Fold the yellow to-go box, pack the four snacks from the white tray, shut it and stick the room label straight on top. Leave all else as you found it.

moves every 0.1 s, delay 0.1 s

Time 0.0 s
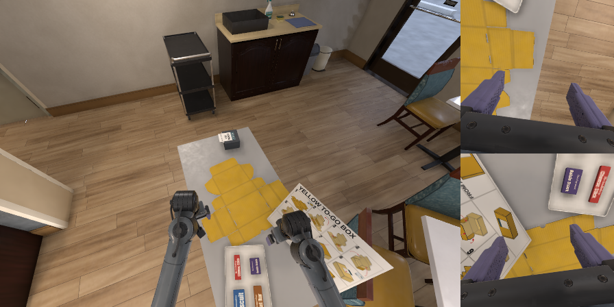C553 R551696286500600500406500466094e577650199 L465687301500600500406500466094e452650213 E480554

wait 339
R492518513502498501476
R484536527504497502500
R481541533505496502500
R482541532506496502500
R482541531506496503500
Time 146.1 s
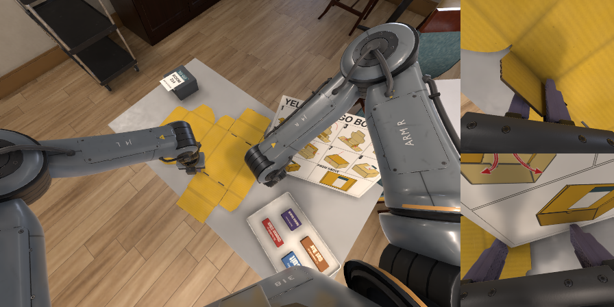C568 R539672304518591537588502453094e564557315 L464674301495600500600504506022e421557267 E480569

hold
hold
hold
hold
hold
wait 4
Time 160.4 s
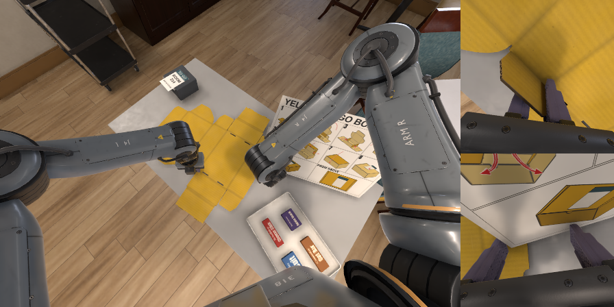C568 R539672304518591537588502453094e565557315 L463674301496600500600504506022e421557267 E480569

hold
hold
hold
hold
hold
hold
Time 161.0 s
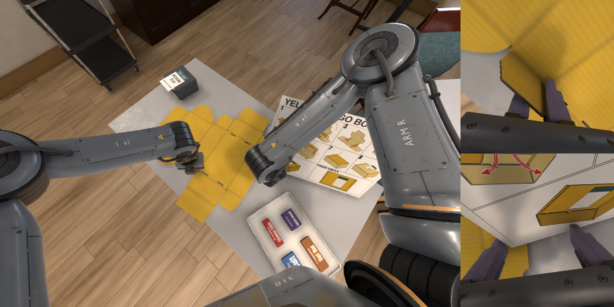C568 R539672304518591537588502453094e565557315 L463674301496600500600504506022e421557267 E480569

hold
hold
hold
L481502499
hold
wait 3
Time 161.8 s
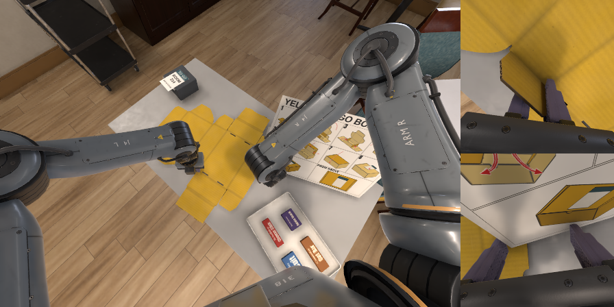C568 R539672304518591537588502453094e565557315 L463674301496600500600504506022e421557267 E480569

hold
hold
hold
hold
hold
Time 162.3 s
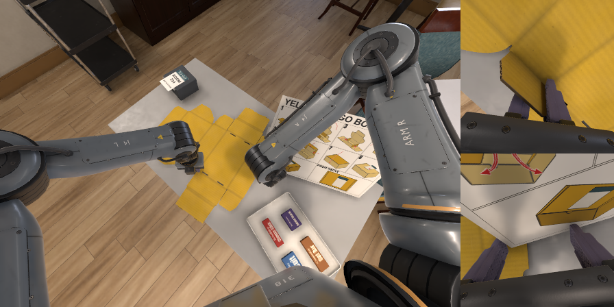C568 R539672304518591537588502453094e565557315 L463674301496600500600504506022e421557267 E480569

hold
L480502499
hold
hold
hold
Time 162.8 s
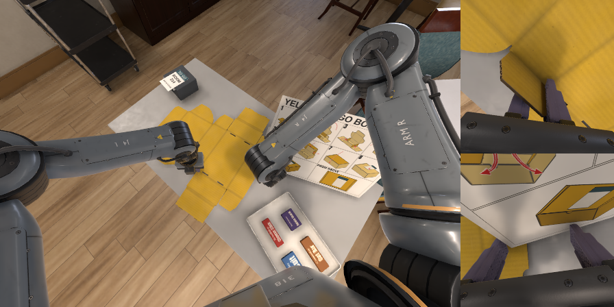C568 R539672304517591537588502453094e565557315 L463674301496600500600504506022e420557266 E480569

hold
hold
hold
hold
hold
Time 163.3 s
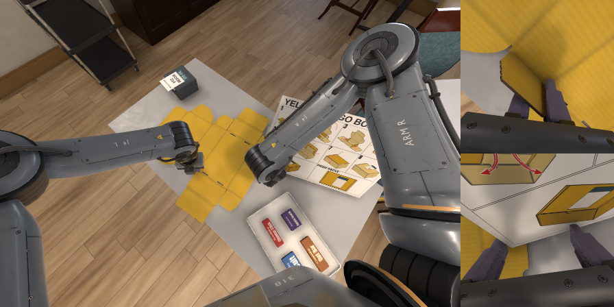C568 R539672304517591537588502453094e565557315 L463674301496600500600504506022e420557266 E480569

hold
hold
hold
hold
hold
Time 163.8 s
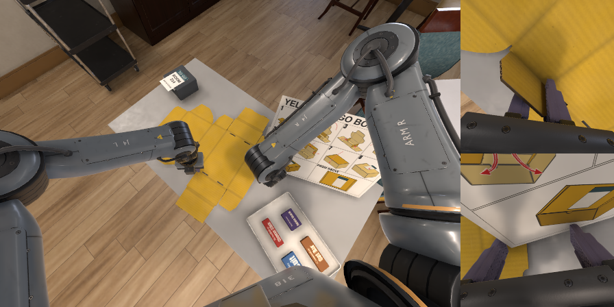C568 R539672304517591537588502453094e565557315 L463674301496600500600504506022e421557266 E480569

hold
hold
hold
hold
hold
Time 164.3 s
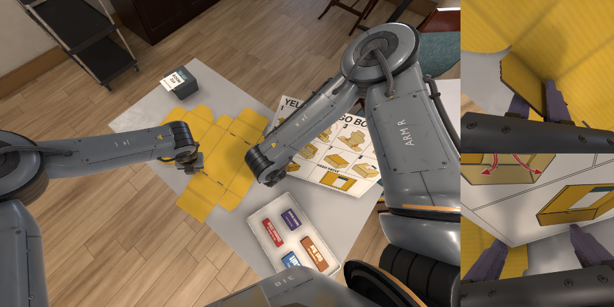C568 R539672304517591537588502453094e565557315 L463674301496600500600504506022e421557266 E480569

hold
hold
hold
hold
hold
hold
